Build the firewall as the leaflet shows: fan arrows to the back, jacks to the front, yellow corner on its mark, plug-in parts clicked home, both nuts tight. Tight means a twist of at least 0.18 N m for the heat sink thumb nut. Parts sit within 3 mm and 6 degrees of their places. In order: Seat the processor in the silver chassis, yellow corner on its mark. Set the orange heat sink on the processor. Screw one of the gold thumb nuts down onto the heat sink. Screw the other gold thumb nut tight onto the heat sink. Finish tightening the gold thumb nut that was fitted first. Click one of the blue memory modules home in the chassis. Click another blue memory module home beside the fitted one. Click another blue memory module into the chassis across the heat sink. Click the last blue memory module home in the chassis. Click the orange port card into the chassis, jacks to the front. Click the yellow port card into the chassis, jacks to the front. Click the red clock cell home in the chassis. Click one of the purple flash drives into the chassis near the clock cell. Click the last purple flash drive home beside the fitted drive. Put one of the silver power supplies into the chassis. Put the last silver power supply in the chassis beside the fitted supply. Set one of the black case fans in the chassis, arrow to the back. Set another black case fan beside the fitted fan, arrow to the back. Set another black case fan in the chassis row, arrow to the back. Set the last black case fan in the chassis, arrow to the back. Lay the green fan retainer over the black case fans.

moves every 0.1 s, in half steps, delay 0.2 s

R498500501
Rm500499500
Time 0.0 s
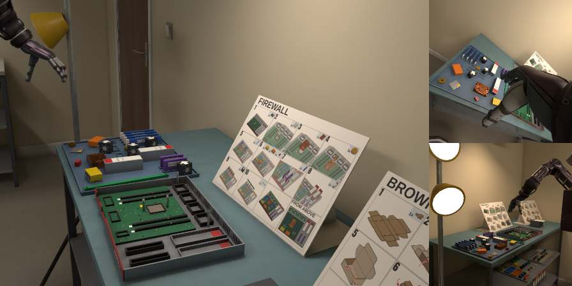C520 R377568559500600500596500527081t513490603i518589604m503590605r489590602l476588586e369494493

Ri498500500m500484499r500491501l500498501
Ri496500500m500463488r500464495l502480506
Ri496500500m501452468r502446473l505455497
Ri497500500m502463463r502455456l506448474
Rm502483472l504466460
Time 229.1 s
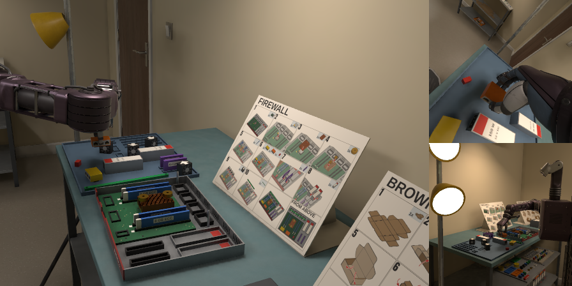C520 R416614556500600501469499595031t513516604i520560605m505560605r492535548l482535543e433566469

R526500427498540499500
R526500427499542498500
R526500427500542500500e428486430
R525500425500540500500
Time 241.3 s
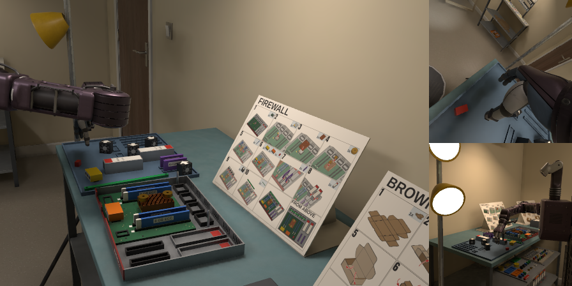C520 R398620572500600500444500583068t512499605i520579605m505579605r492534555l482533550e440571494

B476451498
B473447497
B474448497
B477454498
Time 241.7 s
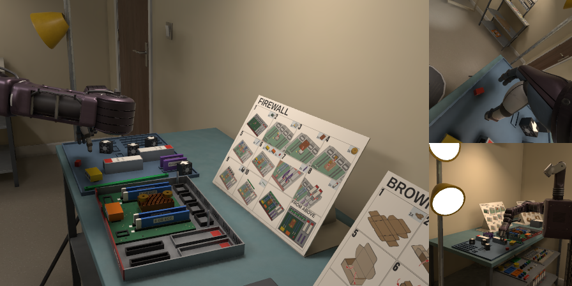C520 R405620557500600500445500583068t512499605i520579605m505579605r492534555l482533550e447571478

B483465499
R497500505 B489479499
hold
hold
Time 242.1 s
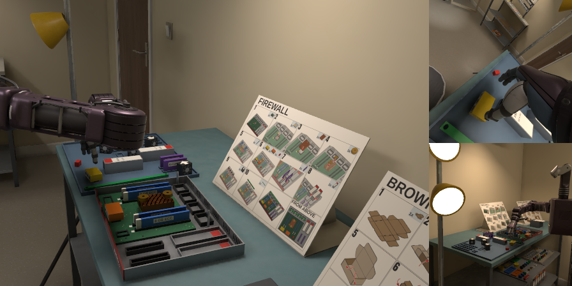C520 R414620536500600500445500584068t512499605i520579605m505579605r492534555l482533550e456571459

hold
hold
hold
hold
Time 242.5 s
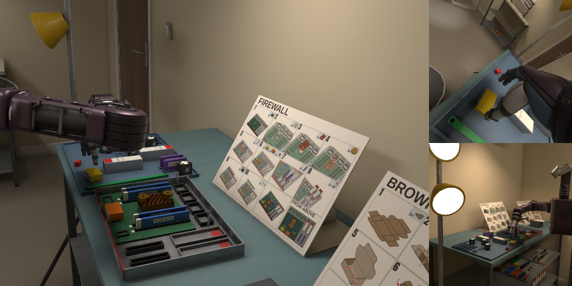C520 R414620535501600500445500584068t512499605i520579605m505579605r492534555l482533550e456571457

hold
hold
R499510502
R499520504
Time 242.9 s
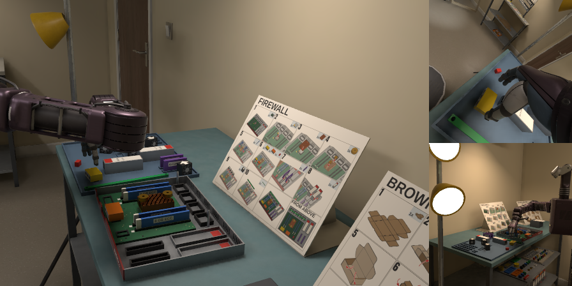C520 R415620534500600500445500584068t512499605i520579605m505579605r492534555l482533550e456571456

R499532504
R499534502
R498524501
hold
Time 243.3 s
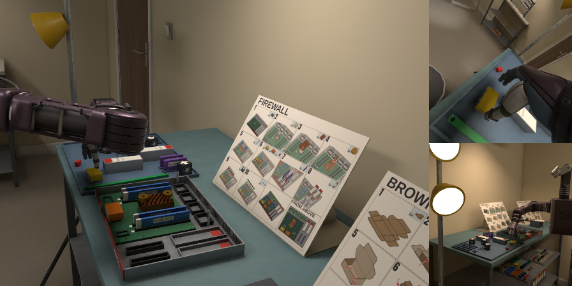C520 R415624535500600500445500584068t512499605i520579605m505579605r492534555l482533550e456573457

hold
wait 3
R497498503
hold
hold
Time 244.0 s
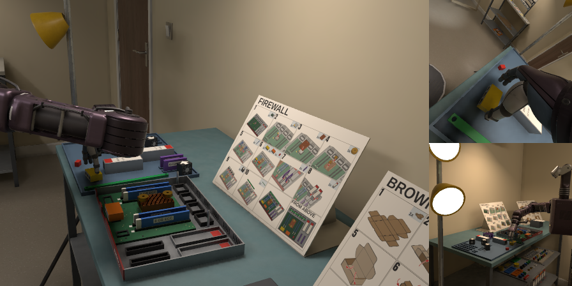C520 R415627535500600500445500584068t512499605i520579605m505579605r492534555l482533550e456574457

hold
R499508498500502500500
R499516498
R499520498
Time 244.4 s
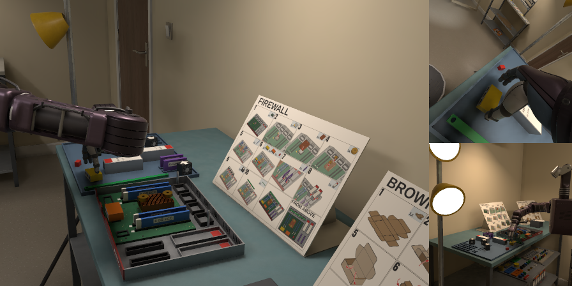C520 R415627535500600500445500584068t512499605i520579605m505579605r492534555l482533550e456574457

R498518501t500505500i500495500m500495500
R498516501
R498510501
R498506501t500504500i500495500m500495500
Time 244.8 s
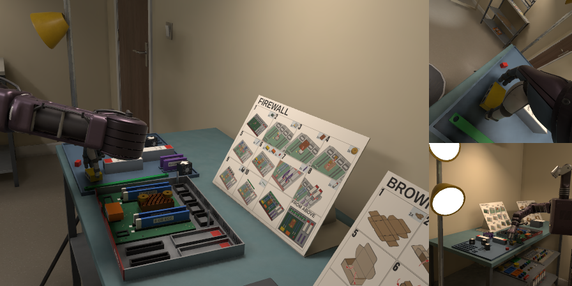C520 R415631535500600500446500584064t512501605i520577605m505577605r492534555l482533550e456576457

Rt500504500i500495500m500495500
R498502501t500504500i500495500m500495500
Rt500499500i500495500m500495500
Rt500504500i500499500m500498499
